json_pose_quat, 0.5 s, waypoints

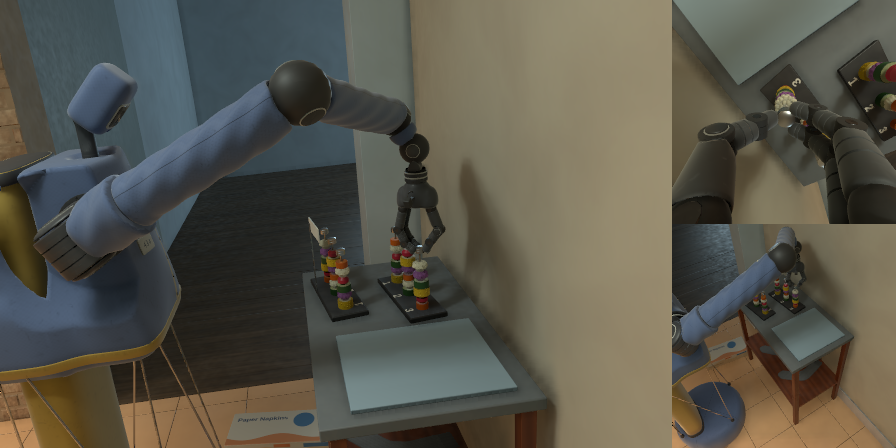R 851 12 204, 1 -1 -100, -82 57 -1, 13, tips 0 -19 176, 15 17 177, -15 16 176. Base. Camera 556 -1371 736, 5 95 -31, 99 -8 -9
{"arm": {"position": [0.851, 0.012, 0.204], "rotation": [0.001, -0.463, 0.887, -0.004], "gripper": 0.013, "thumb": [0.000, -0.019, 0.176], "index": [0.015, 0.017, 0.177], "middle": [-0.015, 0.016, 0.176]}, "base": [0.000, 0.000, 0.000]}

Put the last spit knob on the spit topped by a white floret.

{"arm": {"position": [0.847, 0.011, 0.202], "rotation": [0.001, 0.013, 1.000, -0.003], "gripper": 0.000, "thumb": [0.000, -0.008, 0.172], "index": [0.015, 0.009, 0.174], "middle": [-0.015, 0.010, 0.174]}, "base": [0.000, 0.000, -0.001]}
